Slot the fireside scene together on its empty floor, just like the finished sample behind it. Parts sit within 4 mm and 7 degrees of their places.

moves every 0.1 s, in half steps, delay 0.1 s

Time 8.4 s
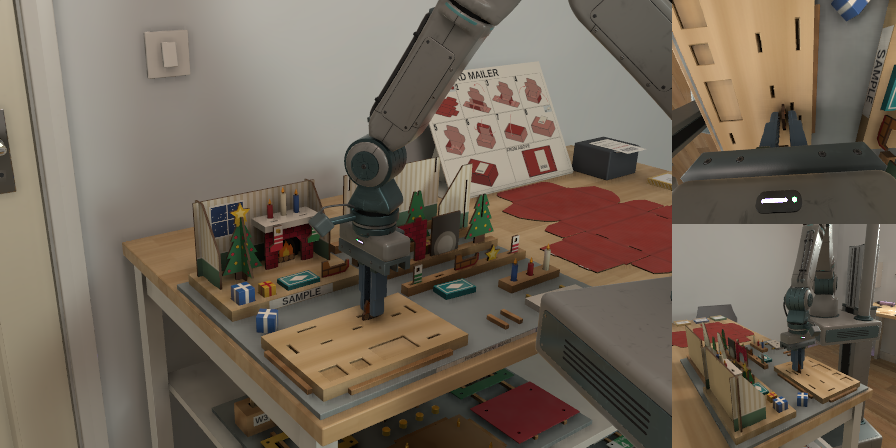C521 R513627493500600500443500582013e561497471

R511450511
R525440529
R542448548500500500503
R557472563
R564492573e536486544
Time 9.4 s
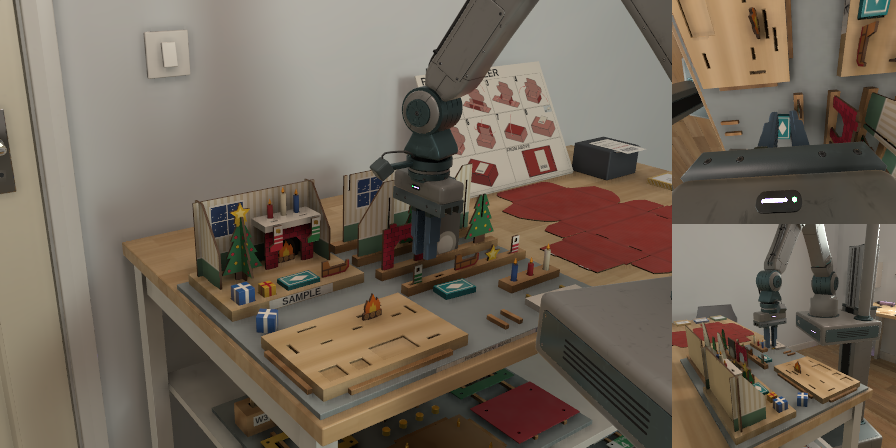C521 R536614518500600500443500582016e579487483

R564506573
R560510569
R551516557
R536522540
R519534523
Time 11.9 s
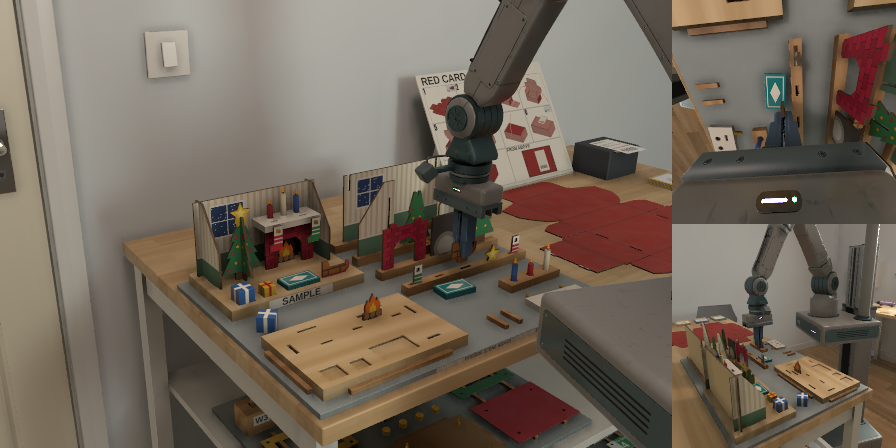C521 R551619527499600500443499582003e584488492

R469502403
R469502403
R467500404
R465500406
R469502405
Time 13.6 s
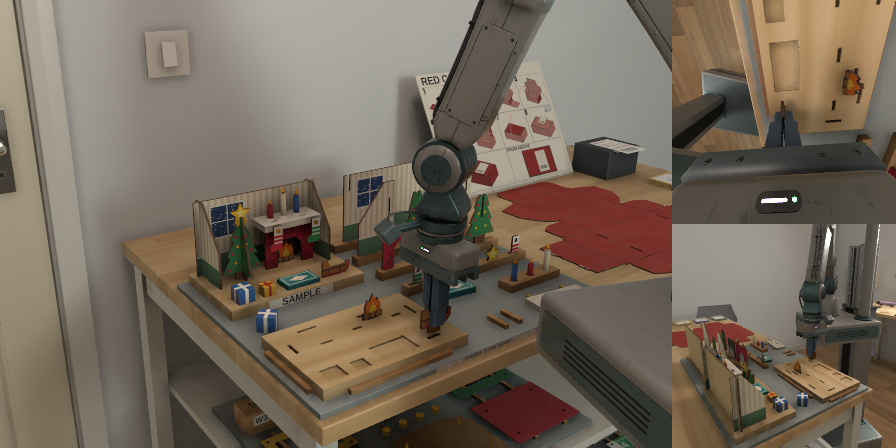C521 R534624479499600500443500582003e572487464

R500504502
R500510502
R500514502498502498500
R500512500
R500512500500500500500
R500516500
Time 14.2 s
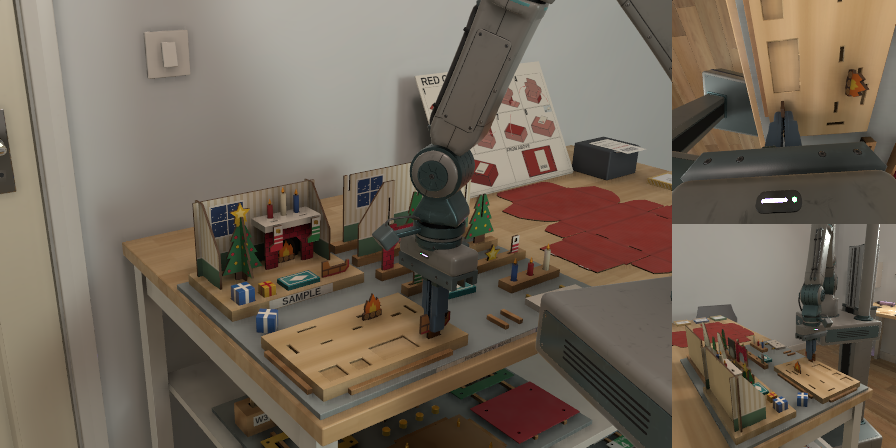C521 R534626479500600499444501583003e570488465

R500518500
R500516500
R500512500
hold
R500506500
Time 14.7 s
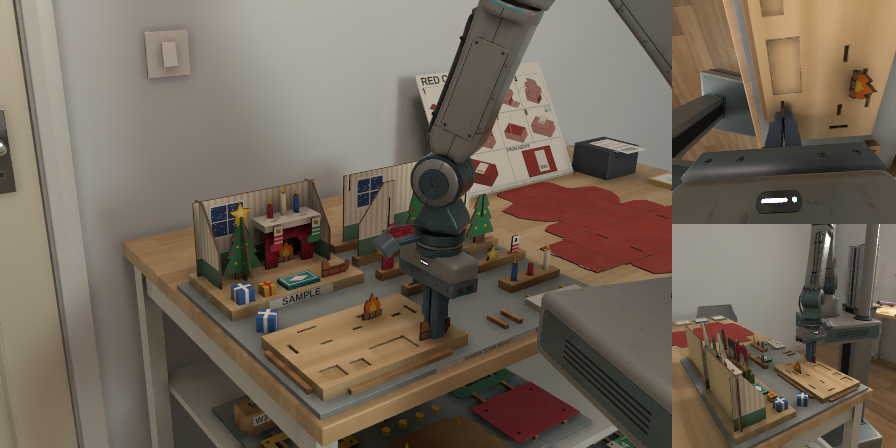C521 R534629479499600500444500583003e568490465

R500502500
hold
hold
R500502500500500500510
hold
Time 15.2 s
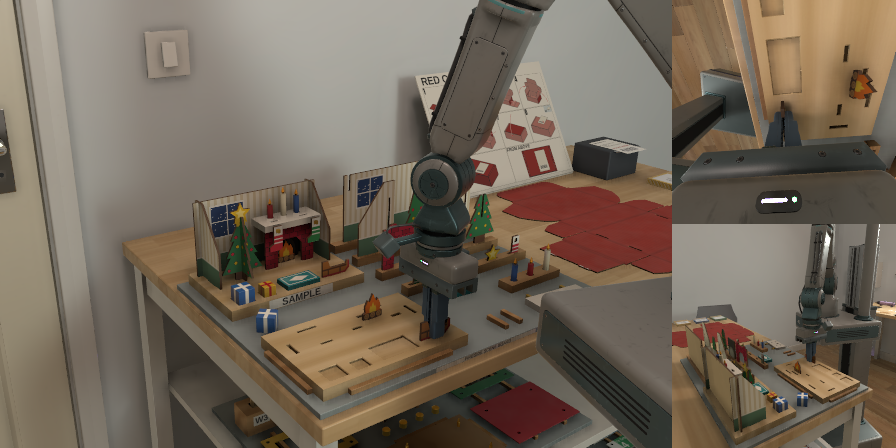C521 R535629479500600499444500583005e568490465

hold
hold
R500488502e512492505
R500468504
R505452522
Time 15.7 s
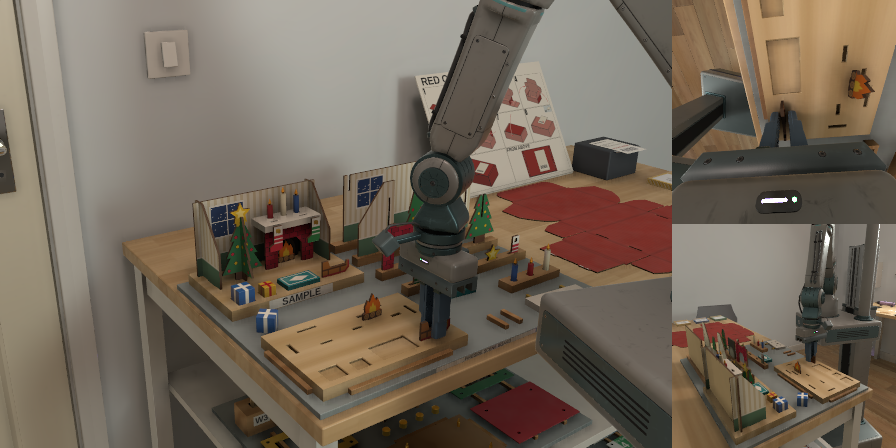C521 R534627479500600499444500583013e569489466

R511446552
R514452579500500500503
R517466593
R517476597
R517480599
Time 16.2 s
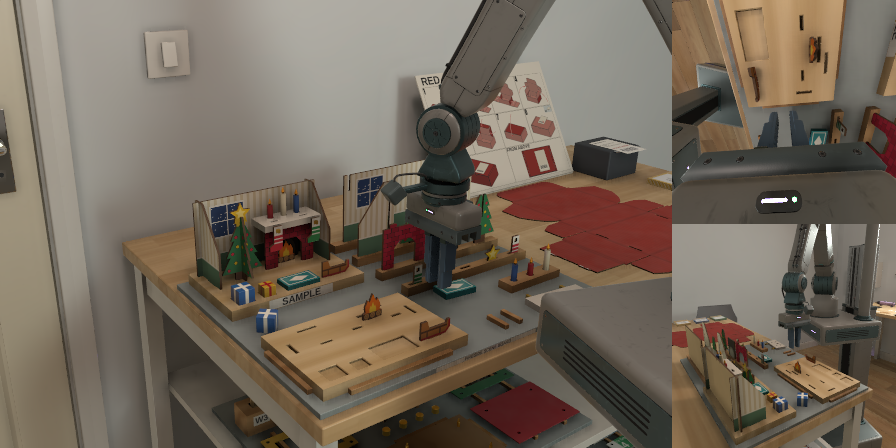C521 R538615497499600500444500583016e579483471

R519482601
R519482601
R517482599
R517482599
R517482599
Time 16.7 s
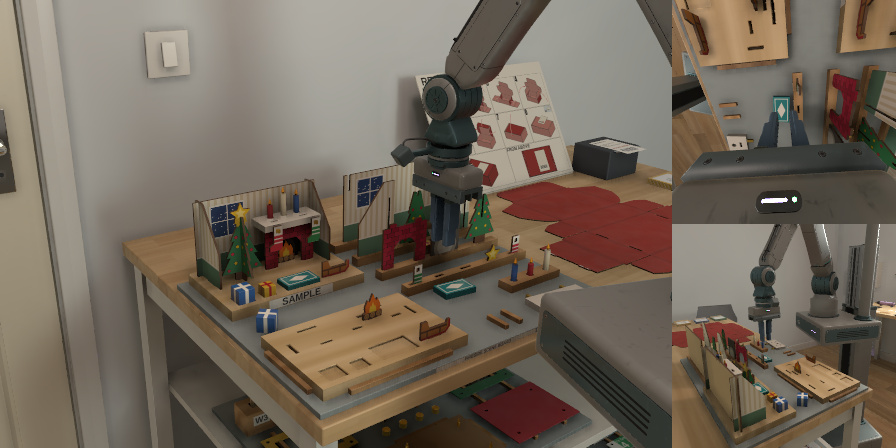C521 R543610525499600499444500583016e584484483

R517482601
R517484597
R517488593
R514498577
R509510556
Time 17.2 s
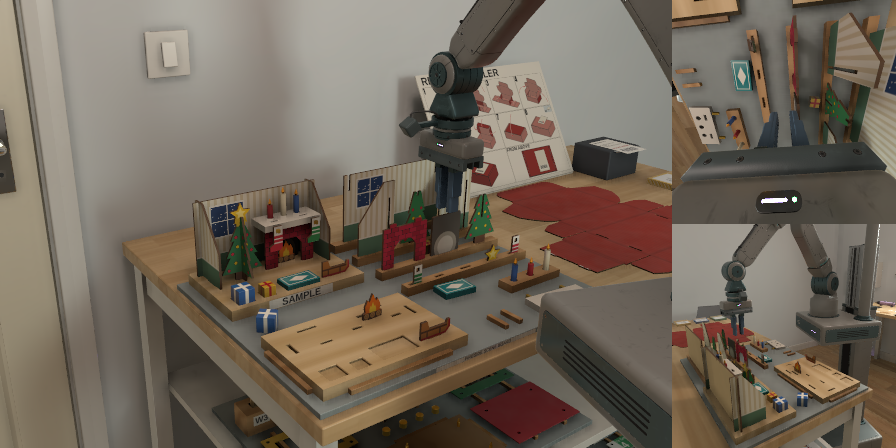C521 R548606551499600499444500583016e585489495

R506526530
R503542512
R500544502
R500536500
R500520500
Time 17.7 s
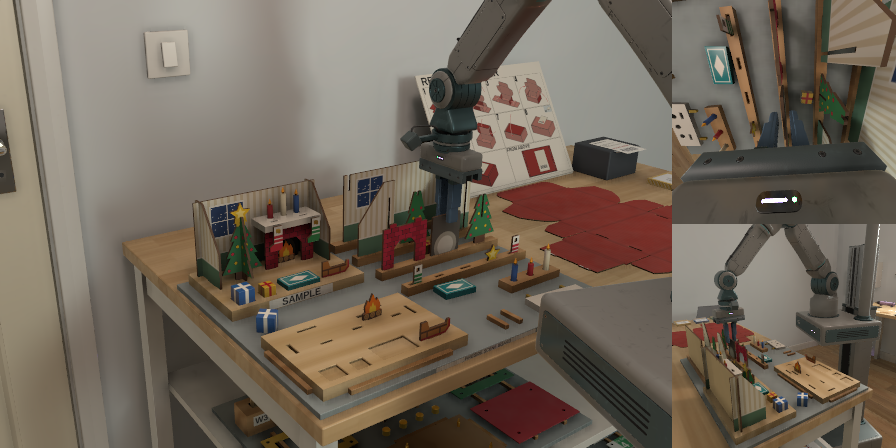C521 R549615557500600499444500583016e583495502

R500508500
hold
R500500498
hold
R500500500500500500484
hold
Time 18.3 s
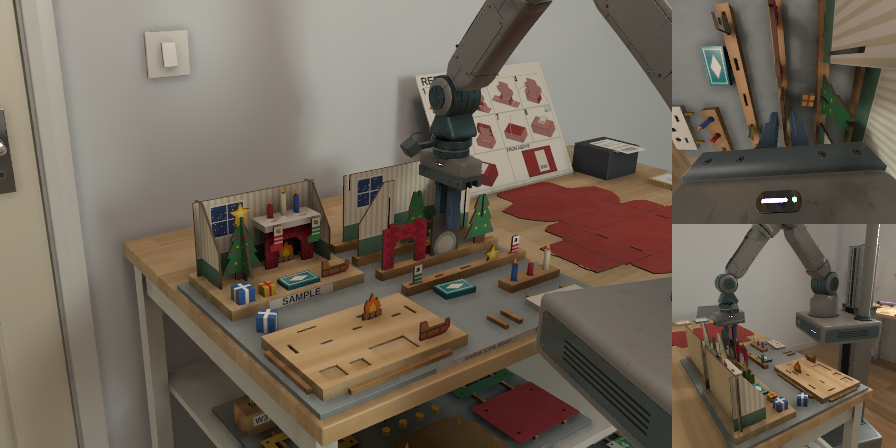C521 R549617557499600500444500583015e582496503

hold
hold
R502490500
R502476500
R500452498
R500424498
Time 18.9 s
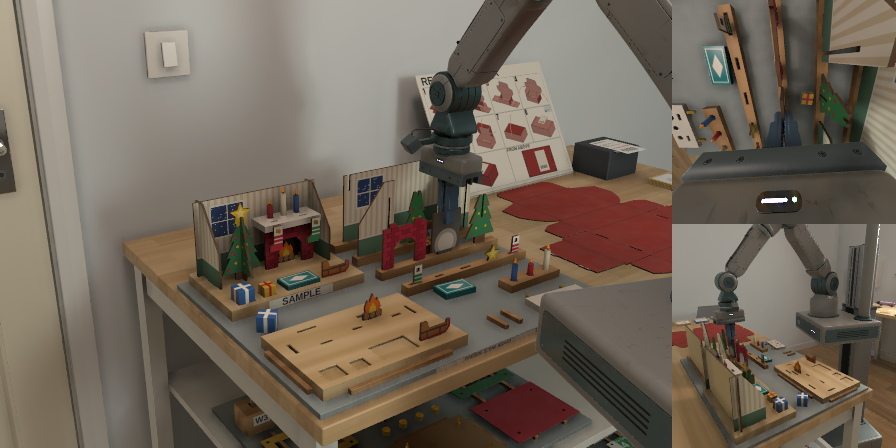C521 R549614557499600500444500583003e583495502

R496406494
R491402484
R480418467
R467442442
R456476426
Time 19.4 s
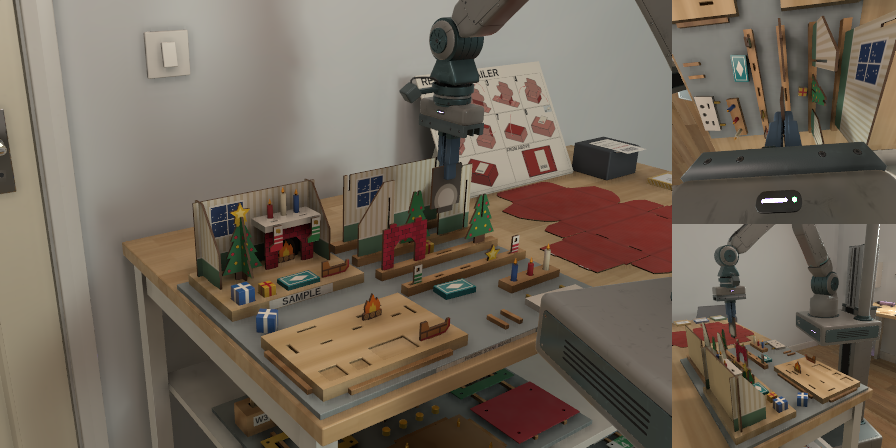C521 R547592553499600500444500583003e589485492

R452508418
R450528418
R450534418
R452534416
R452534416
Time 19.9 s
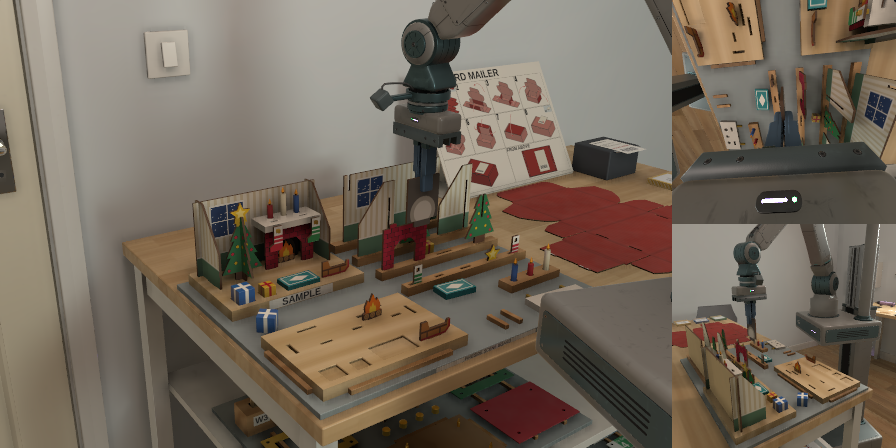C521 R534593531500600500444500583003e586483482

R450532416
R450532418
R452534418
R452534420
R456532428
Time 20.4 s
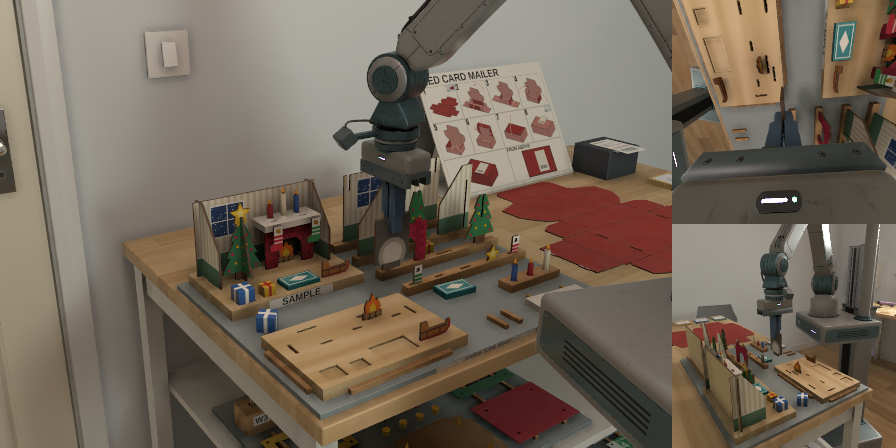C521 R520602509500600500444500583003e577486475

R465532442
R478530461
R489524481
R496516494
hold
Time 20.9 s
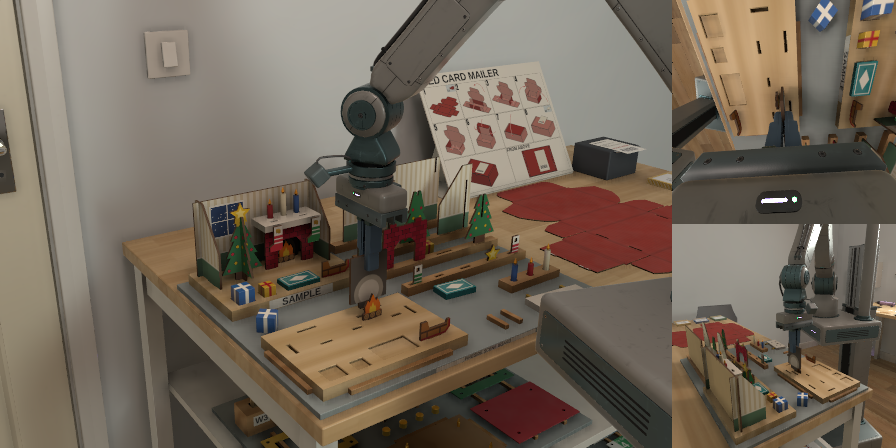C521 R512611495500600500444500583003e569490470

hold
hold
hold
hold
R500504500
R500510500
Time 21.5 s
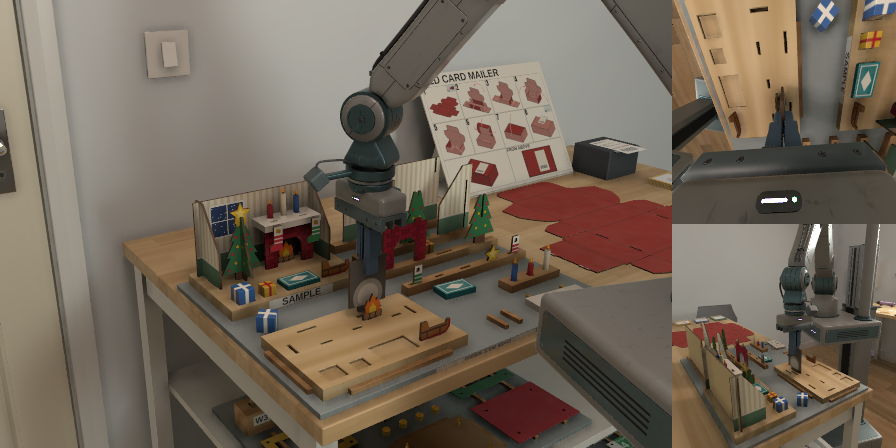C521 R512612495500600499444500583003e569490470

R500512500
R502512500
R502512500e496504508
R500514500e494506508
R500516500e492506506
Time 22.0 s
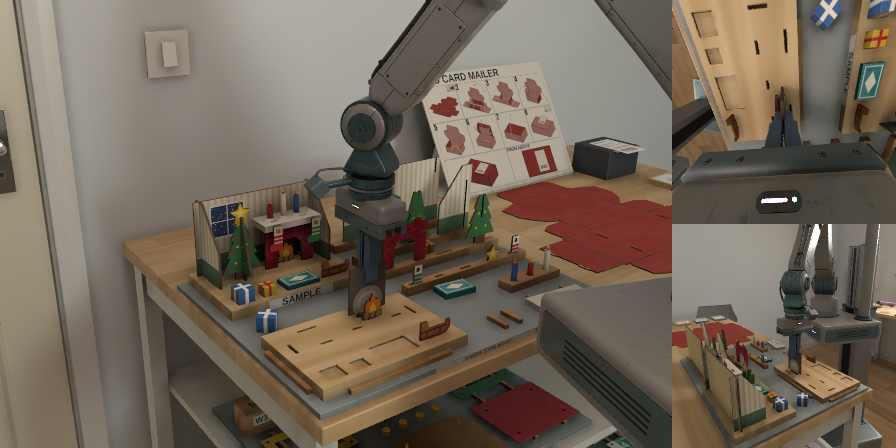C521 R512615495499600500444500583003e567492471

R500516500
R500512500
hold
R500506500
R500502500
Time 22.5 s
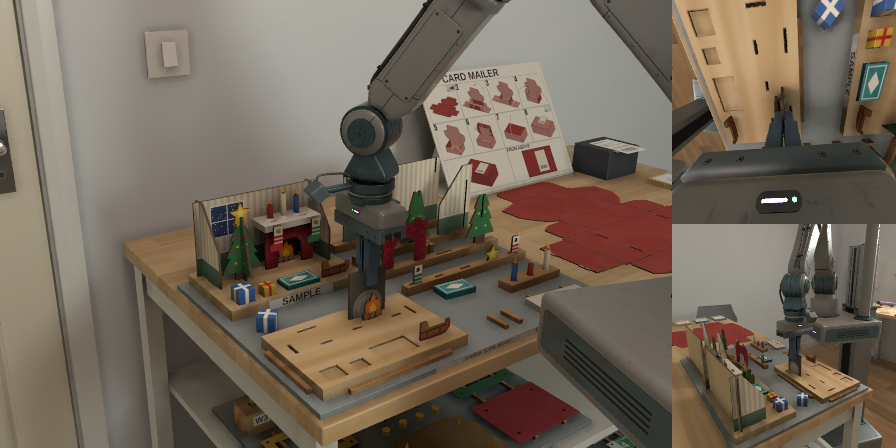C521 R511616495499600499444500583003e566493472

hold
hold
R500502500502500500510
hold
hold
hold
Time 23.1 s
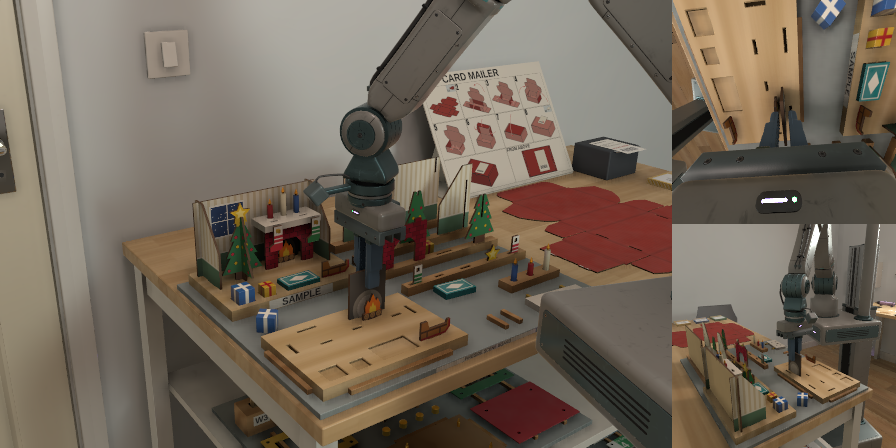C521 R511617495500600500444500583013e566493472

R502486500
R502466500
R505454512498500500500
R512456533
R521464561500500500503
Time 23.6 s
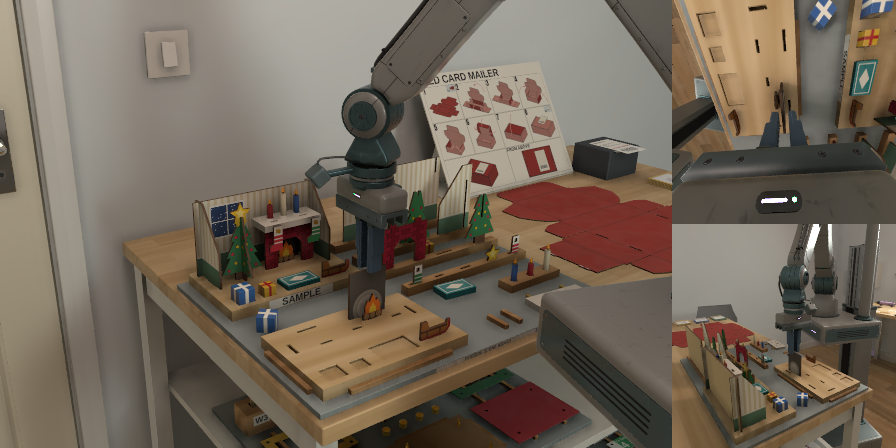C521 R512609497499600500444500583013e569490471

R532476582
R535484594
R537492600
R537494598
R537494598
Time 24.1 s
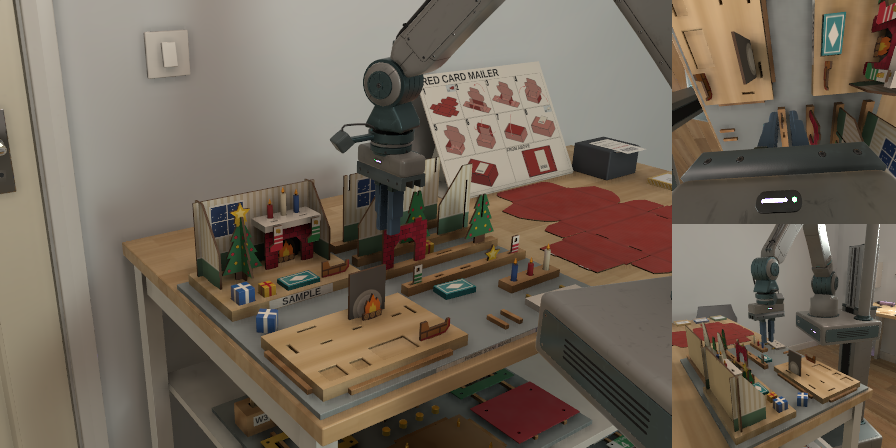C521 R521604521499600500444500583016e575488480

R533494592
R528496581
R523506559
R514518535
R505528518
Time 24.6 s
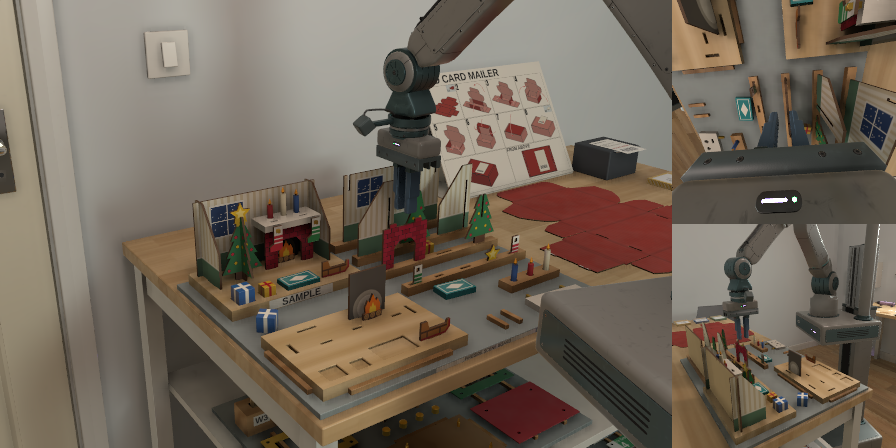C521 R529604542499600500444500583016e578491491

R502536506
R500538500
R500540500
R500534500
R500524500
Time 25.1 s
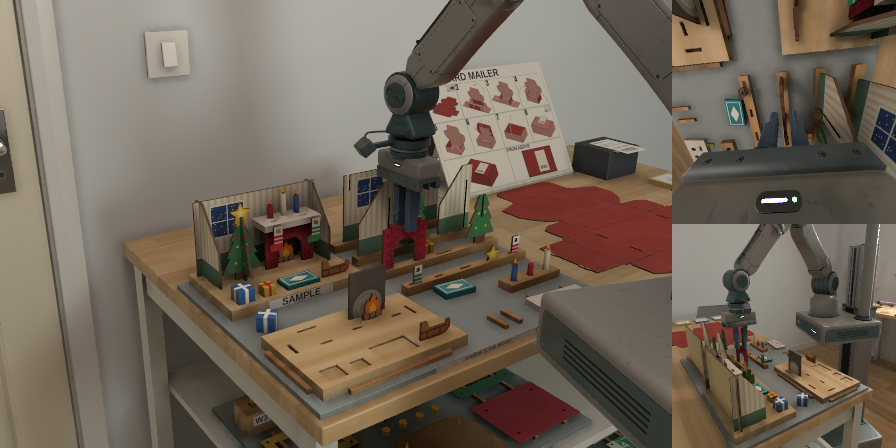C521 R530614543500600500444500583016e575496495

R500512500
hold
hold
hold
R500500500500500500484
hold
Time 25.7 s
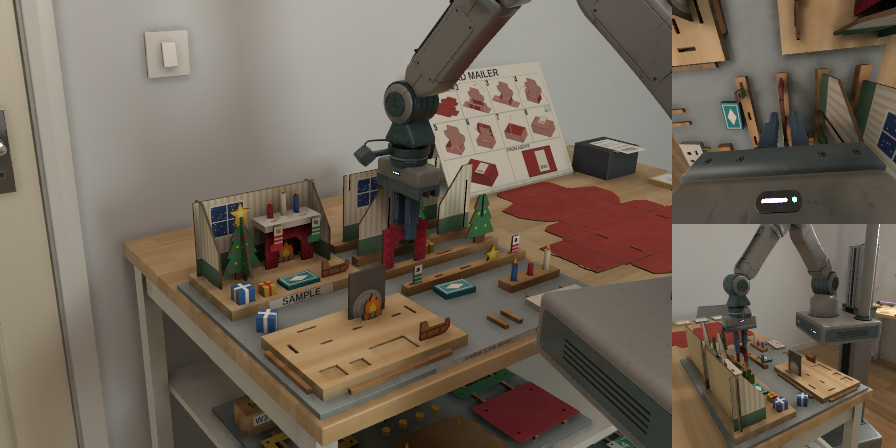C521 R530617543499600500444500583016e574497496

hold
hold
R502490500
R502472500
R497450488
R492430468
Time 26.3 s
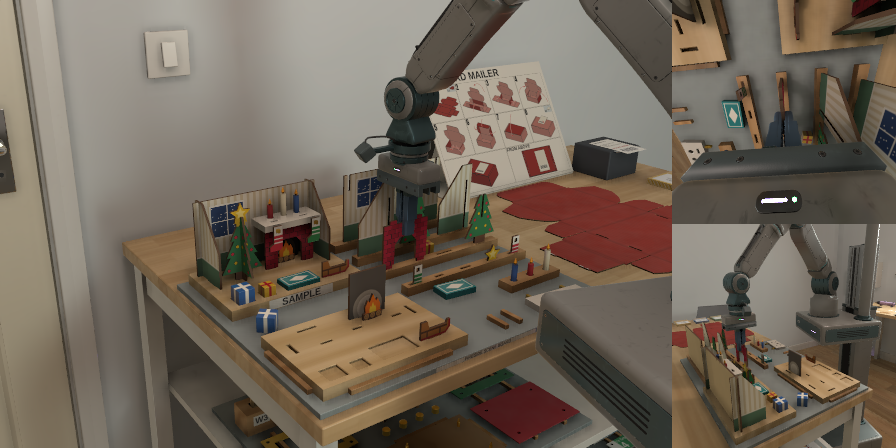C521 R530614543499600500444500583003e575496496

R485428443
R480440421
R477456409
R477464403
R475468401
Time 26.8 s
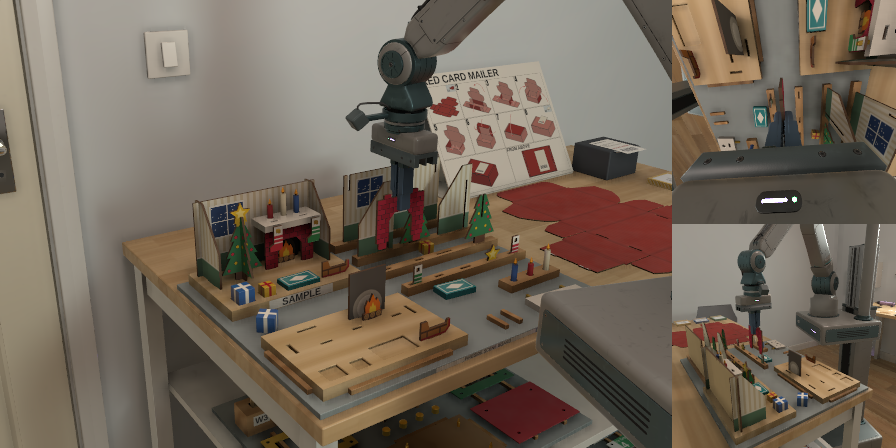C521 R525598526499600500444500583003e580486482

R475470401
R475478401
R475490401
R478518413
R483556435
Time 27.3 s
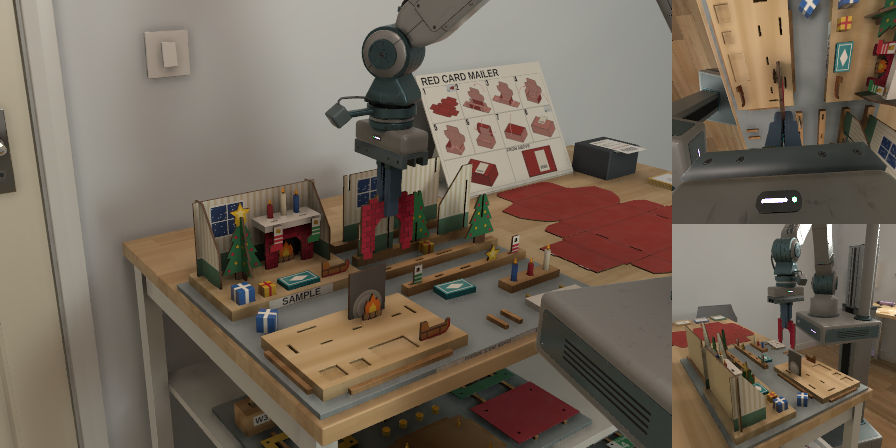C521 R518591499500600500444500583003e582481469

R490578462
R495578484
R498560496
R500540502
R502522502
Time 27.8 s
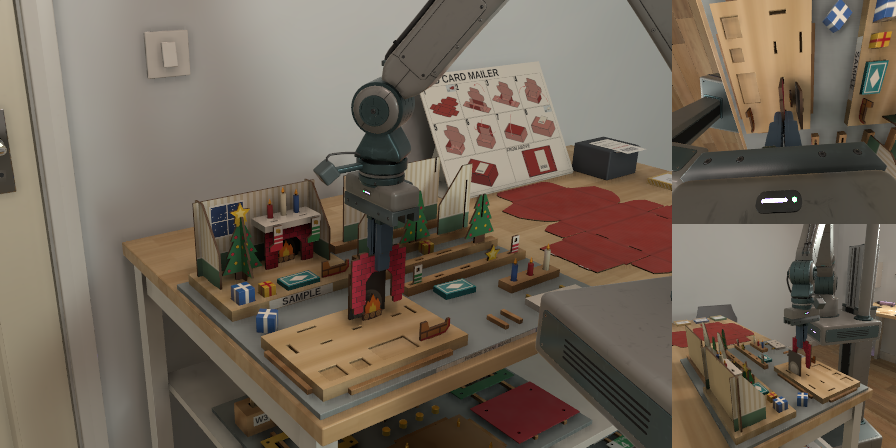C521 R515609490500600500444500583003e572487468

hold
hold
hold
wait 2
R500504500
R498510500
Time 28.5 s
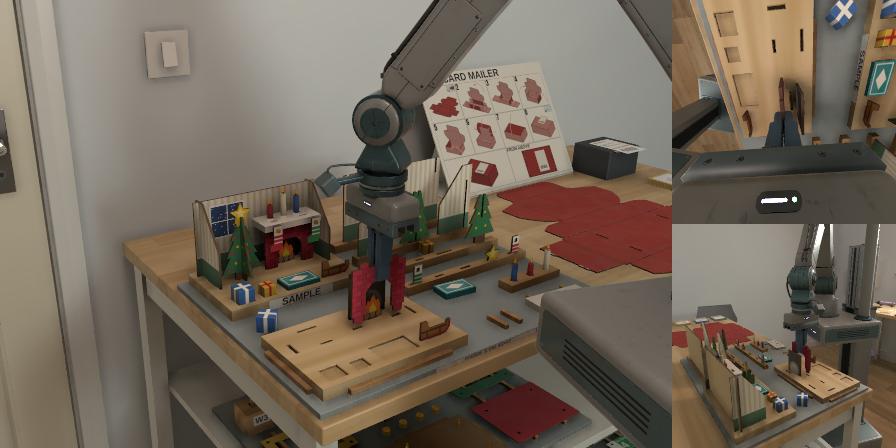C521 R515612490500600500444500583003e571488468

R498512500
R500512500
R502512500
R500514500
R500516500
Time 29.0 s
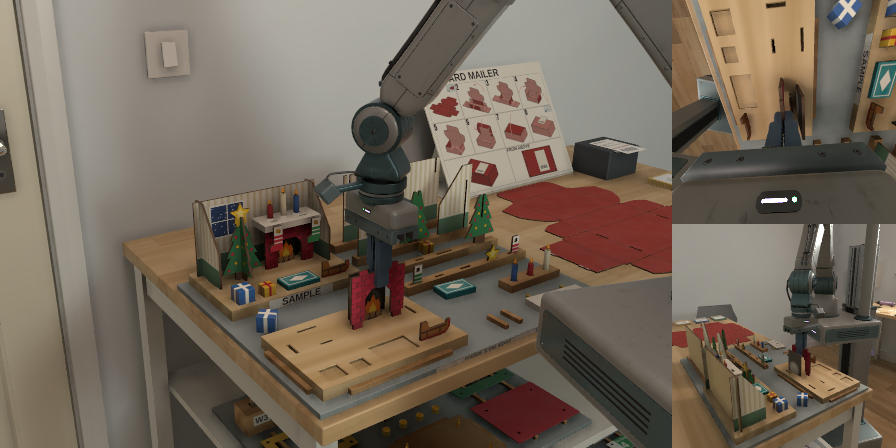C521 R515614490500600500444500583003e569489469

R500514500
R500510500
R500510500
R500506500e500502508
R500502500
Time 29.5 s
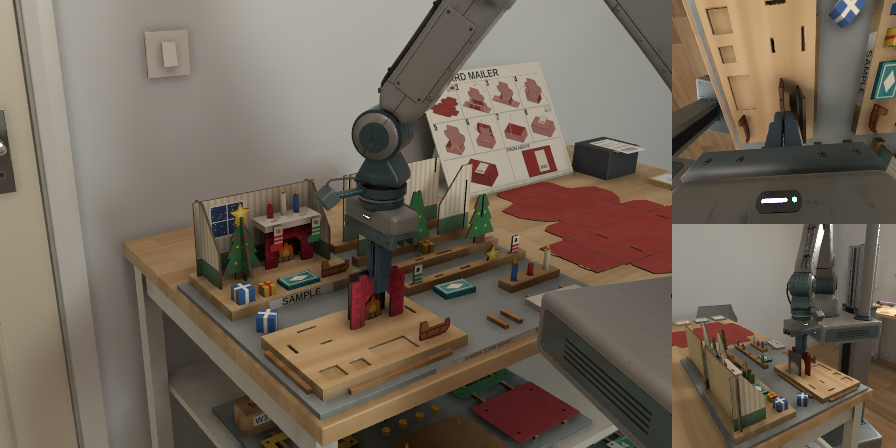C521 R515616490499600500444500583003e568490469

hold
hold
R500502500500500500510
hold
hold
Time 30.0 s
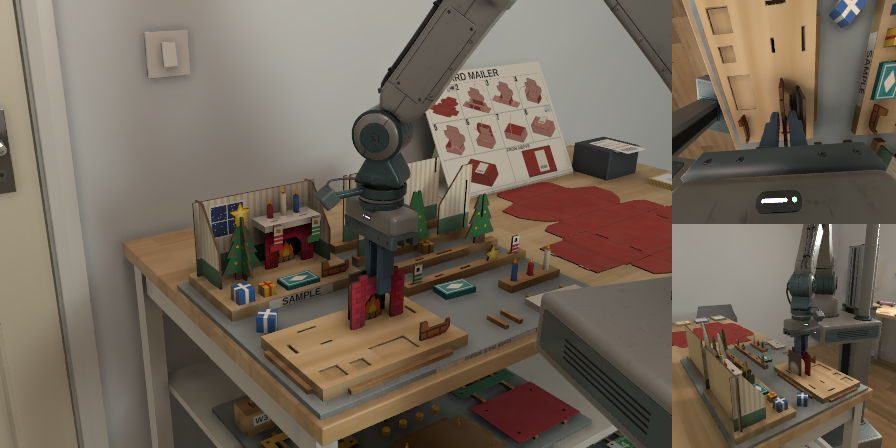C521 R515617490500600500444500583013e569490470

hold
R500486500
R500462500
R506446506
R515442515
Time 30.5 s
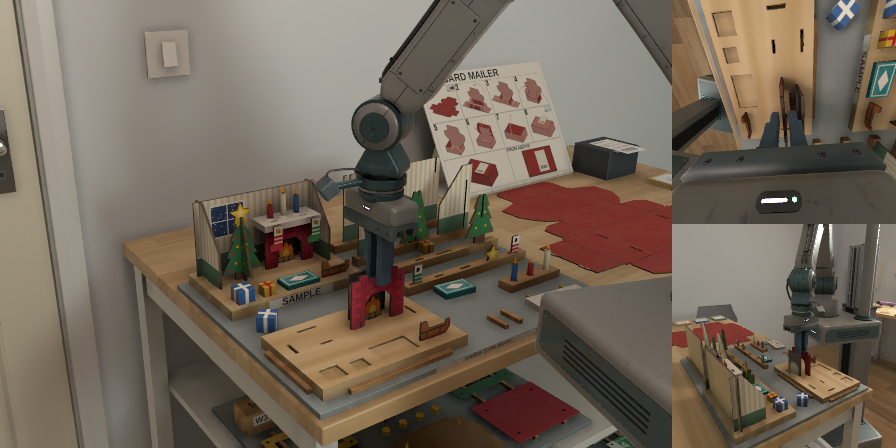C521 R515611490499600500444500583013e570489469

R521454523500496500500
R521476523500488500500
R519496519500478500500
R517504517500468500500
R517506517500464500500
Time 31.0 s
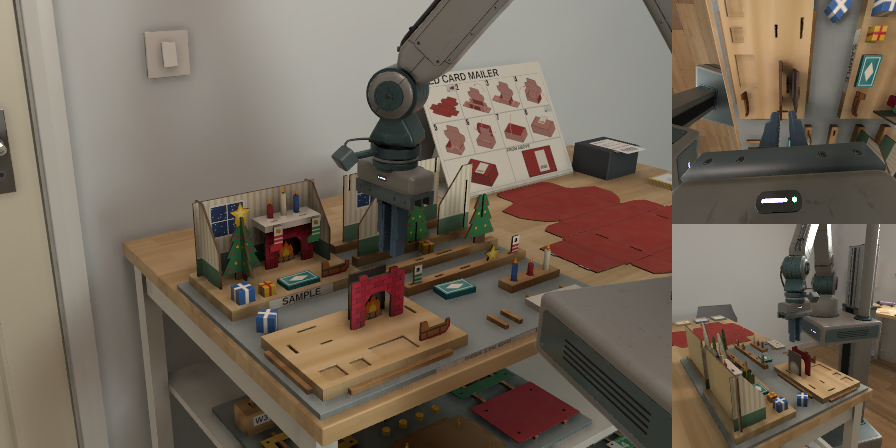C521 R520604495499600500434500575013e578483470

R517508519500464500500
R521512523500462498540
R525516527500462498540
R527518529500464500540
R528520531500464500523
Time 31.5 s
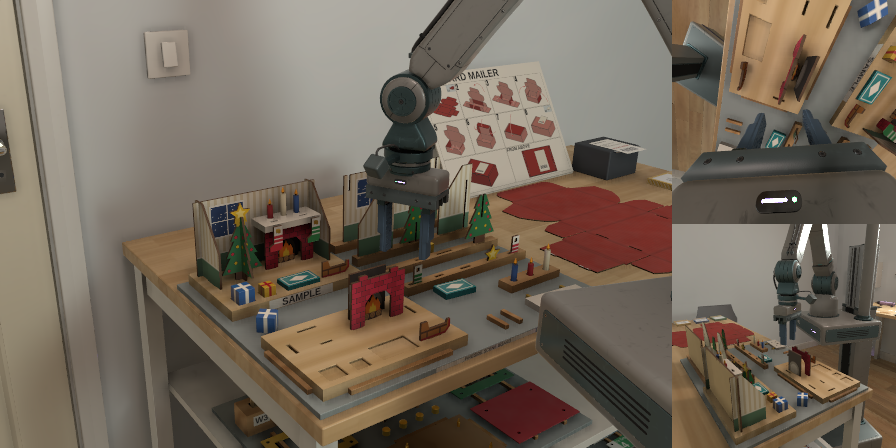C521 R526607501500600500412500548067e580484476

R528522531500462500500
R530524531500462500500
R530522531500464500500
R530522531500464500500
R530522531500462500500
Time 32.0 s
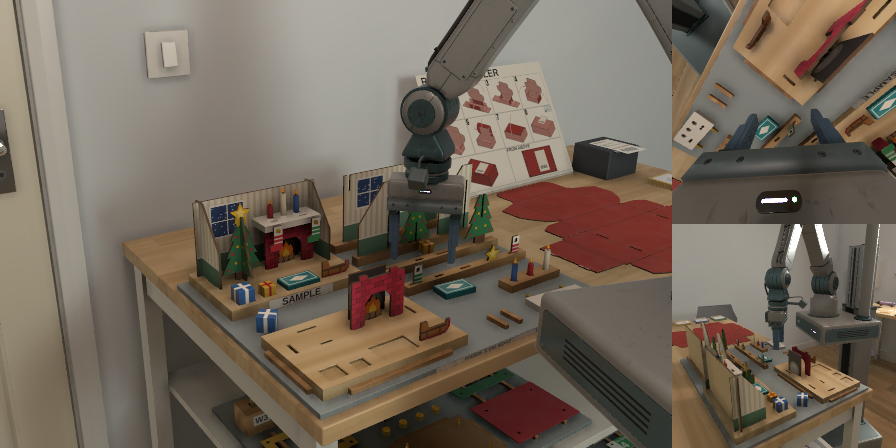C521 R534613510500600500401500514076e582485484

R530522531500462500500
R525520529500464500500
R523518527500464500500
R521516523500464500500
R519516519500464500500
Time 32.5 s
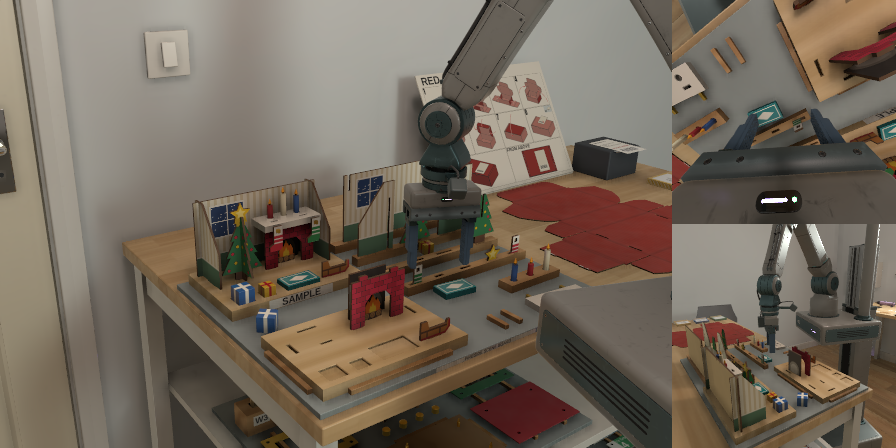C521 R541619518500600500402500479076e585487493

R517514517500464500500
R515512515500466500500
R517516519500474500500
R521526525
R521530523
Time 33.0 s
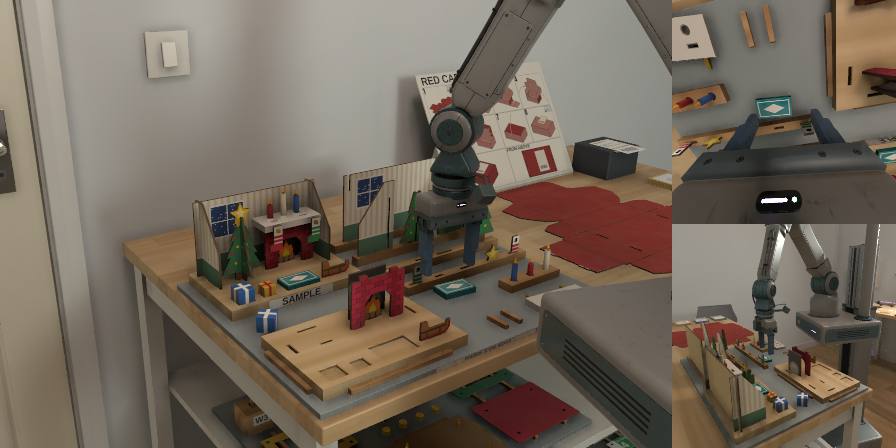C521 R546623523500600500412500452076e588490499

R515526515
R506518506
hold
hold
hold
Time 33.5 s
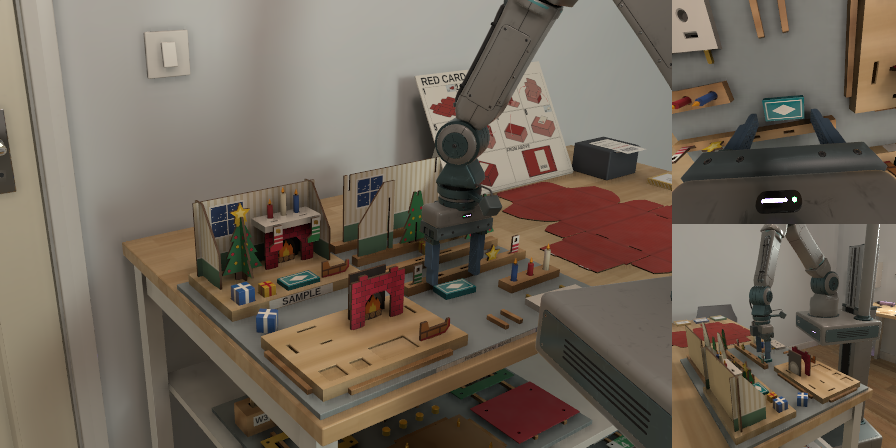C521 R548628525500600500412500452076e587493503

R500512500
R500522500
R500522500
R500514500
R500508500
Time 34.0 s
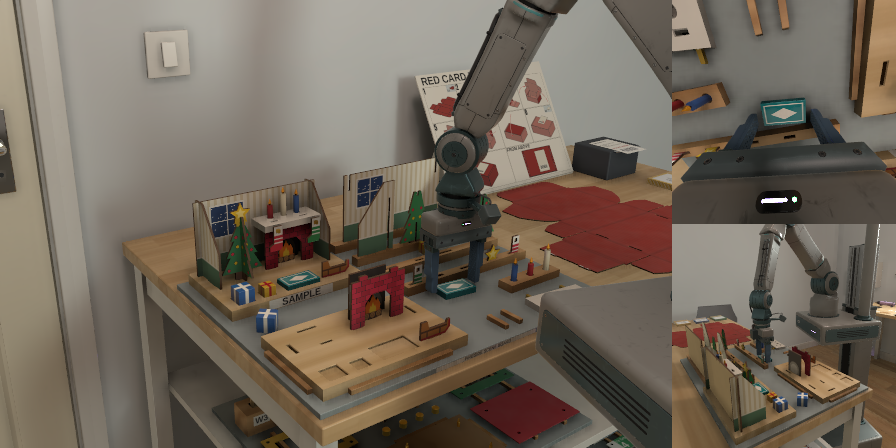C521 R548632525500600500412500452076e585495505

hold
hold
R500498500500500500479
hold
hold
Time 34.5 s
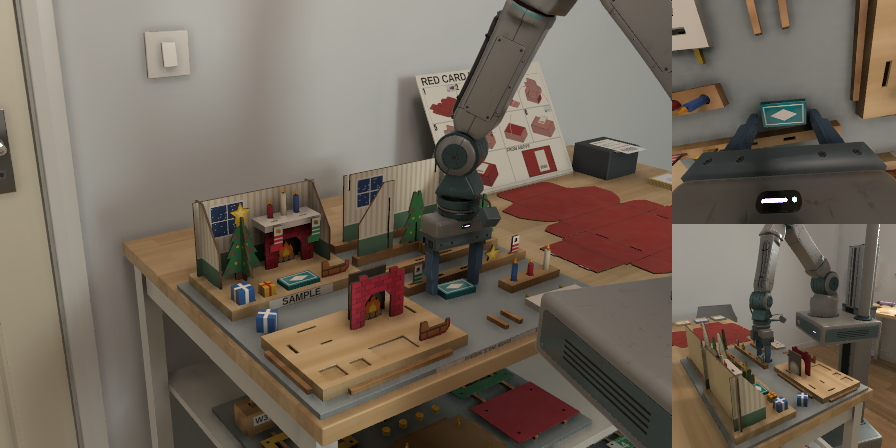C521 R548633525500600500412500452061e584496505

hold
R500498500
R502482500500500500493
R500462498
R498434492
R493414484
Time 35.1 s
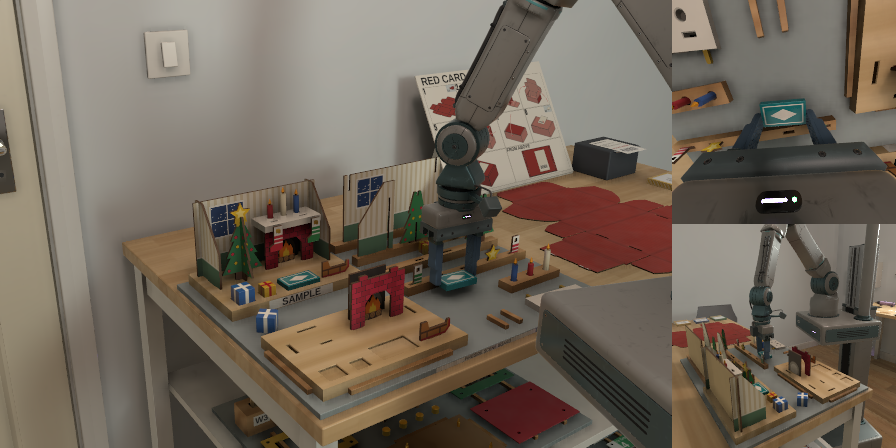C521 R548627525500600500412500452061e586493503

R482412465500498500500
R469426443500496500500
R458450424500494500500e508474452
R453468412500494500500
R451480408500496500500
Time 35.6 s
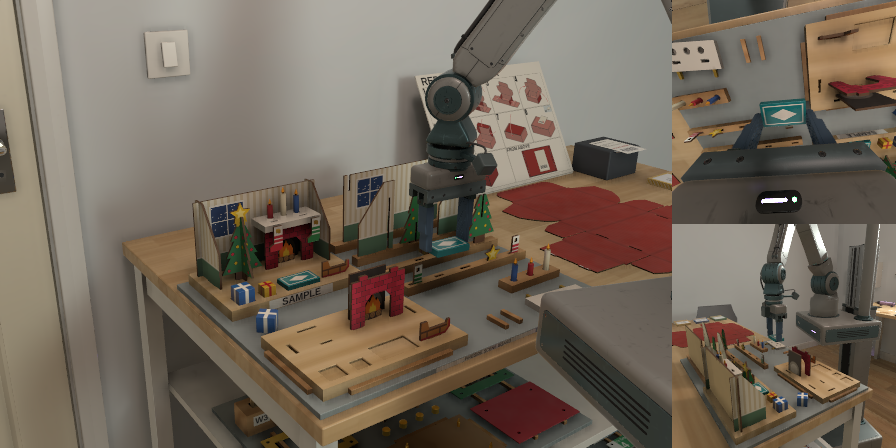C521 R541608511499600500414500449061e594482490

R449484406500496500500
R449486408498494500500
R451488408498494500500
R451500408500494500500
R452518414500494500500
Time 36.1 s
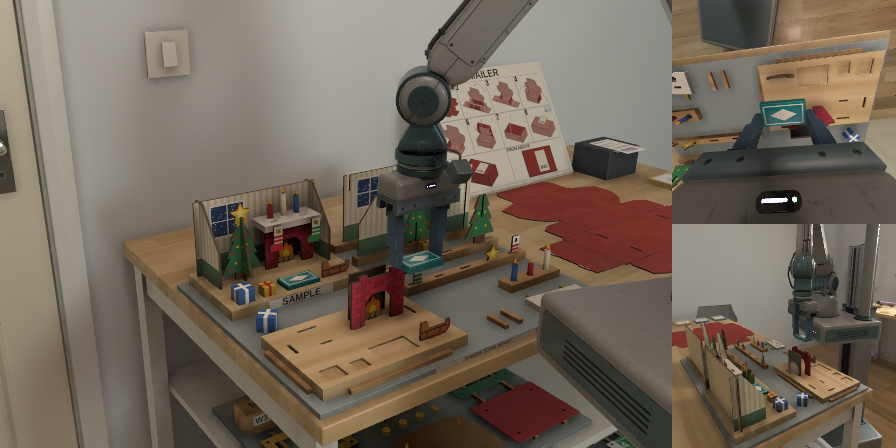C521 R527604486500600500416500445061e588481479

R463552434
R476576457
R489582479
R498570494500500502500
R500550500
